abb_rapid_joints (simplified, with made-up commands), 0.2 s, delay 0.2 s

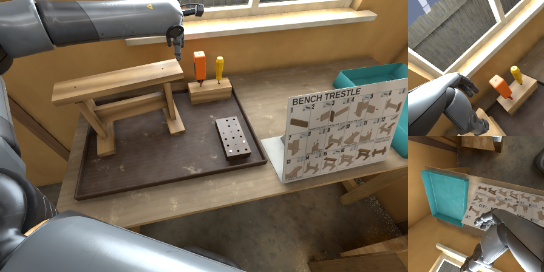R joints 89 115 -92 126 68 -34 -134, 616 -427 1239, 100 2 0, 0 0 -100, 90, tips 17 -7 124, 28 99 125, 6 100 124, -17 101 121. L joints 84 73 -82 100 64 -67 72, 687 280 1125, 0 0 -100, -94 -34 0, 63, tips 17 -8 123, 27 -87 125, 6 -88 125, -16 -88 121. Torso joints 715. Base. Camera 121 21 1461, 57 17 -80, 29 -96 0
T_ROB_R: MoveAbsJ [88.7,115.4,-91.8,126.0,67.8,-34.5,-133.6], v10, fine, tool0;
T_ROB_R: g_MoveTo 90.0;
T_ROB_R: Set_thumb [16.5,-6.6,123.7];
T_ROB_R: Set_index [28.4,99.5,124.9];
T_ROB_R: Set_middle [5.6,100.3,124.3];
T_ROB_R: Set_ring [-17.4,100.7,121.4];
T_ROB_L: MoveAbsJ [84.0,73.3,-82.0,99.7,64.2,-66.9,72.5], v10, fine, tool0;
T_ROB_L: g_MoveTo 63.3;
T_ROB_L: Set_thumb [16.9,-7.6,123.3];
T_ROB_L: Set_index [27.2,-86.7,124.8];
T_ROB_L: Set_middle [5.6,-88.2,124.7];
T_ROB_L: Set_ring [-16.3,-88.5,121.3];
Set_torso [715.1];
Set_base [0.0,0.0,0.0];

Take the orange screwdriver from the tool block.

T_ROB_R: MoveAbsJ [88.7,115.4,-91.8,126.0,67.8,-34.4,-133.7], v10, fine, tool0;
T_ROB_R: g_MoveTo 90.4;
T_ROB_R: Set_thumb [16.4,-6.6,124.2];
T_ROB_R: Set_index [28.5,99.5,124.9];
T_ROB_R: Set_middle [5.6,100.6,124.6];
T_ROB_R: Set_ring [-17.7,100.5,121.5];
T_ROB_L: MoveAbsJ [86.1,61.4,-84.0,86.9,63.3,-68.6,75.8], v300, fine, tool0;
T_ROB_L: g_MoveTo 61.8;
T_ROB_L: Set_thumb [16.9,-7.8,123.3];
T_ROB_L: Set_index [27.4,-86.1,124.9];
T_ROB_L: Set_middle [5.6,-86.5,124.7];
T_ROB_L: Set_ring [-16.5,-86.4,121.3];
